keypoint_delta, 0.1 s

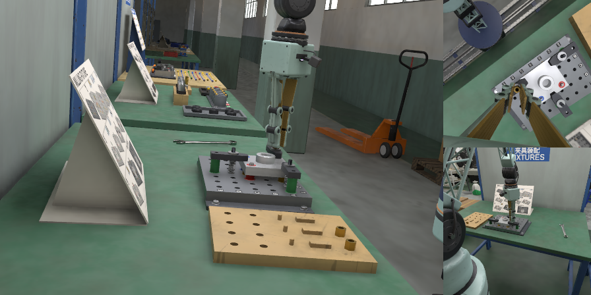R 168 249 1309, 0 100 0, -62 0 -78, 16. Camera 351, 2 22 98, 99 -10 0

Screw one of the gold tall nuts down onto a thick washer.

R500500500500500493500500506
